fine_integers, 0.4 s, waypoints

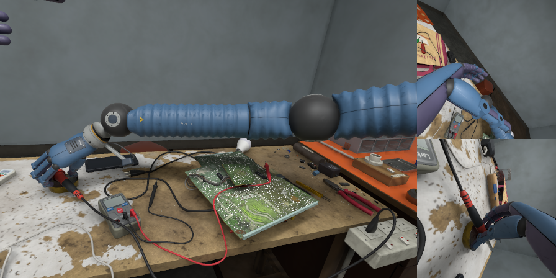R 1073 -50 783, 59 -7 -80, 19 98 5, 48, tips 15 10 144, 23 73 142, 6 72 142, -11 71 138. L 874 74 1173, 1 -100 -8, -97 -3 25, 116, tips 15 27 139, 23 -111 142, 6 -111 142, -11 -111 137. Camera 501 265 1152, 39 -84 -37, -89 -45 10
107279,-5032,78337,2639,24926,-142,4764,1498,969,14404,2284,7292,14159,614,7175,14187,-1063,7054,13755,87449,7359,117320,13943,-10622,9928,11620,1507,2677,13883,2305,-11094,14215,603,-11080,14211,-1054,-11149,13747

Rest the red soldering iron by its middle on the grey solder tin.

106248,-5011,82658,2647,24920,-144,4248,1517,1213,14363,2284,7092,14159,611,7078,14177,-1060,7090,13751,87429,7341,117343,13959,-10632,9920,11620,1505,2676,13883,2307,-11094,14215,604,-11079,14211,-1056,-11149,13747
